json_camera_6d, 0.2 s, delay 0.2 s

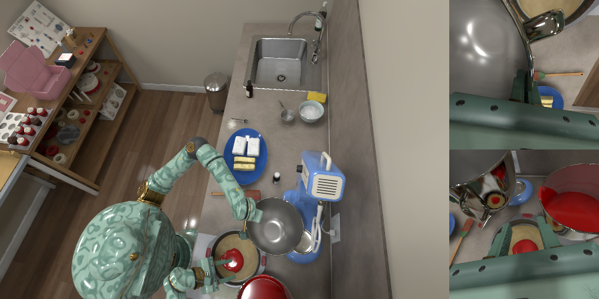R 22 456 888, 86 5 50, 23 85 -47, 46. L 109 274 975, 22 36 91, -91 -27 33, 3. Base. Camera 2130, -12 -46 -88
{"right": {"position": [0.022, 0.456, 0.888], "rotation": [0.452, -0.523, -0.722, 0.228, 0.851, -0.474], "gripper": 0.046}, "left": {"position": [0.109, 0.274, 0.975], "rotation": [-0.363, 0.893, -0.267, -0.906, -0.271, 0.326], "gripper": 0.003}, "base": [0.000, 0.000, 0.000]}

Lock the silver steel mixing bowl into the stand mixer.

{"right": {"position": [0.021, 0.456, 0.887], "rotation": [0.451, -0.524, -0.722, 0.229, 0.851, -0.473], "gripper": 0.046}, "left": {"position": [0.182, 0.306, 0.982], "rotation": [-0.358, 0.895, -0.267, -0.902, -0.258, 0.347], "gripper": 0.000}, "base": [0.000, 0.000, 0.000]}
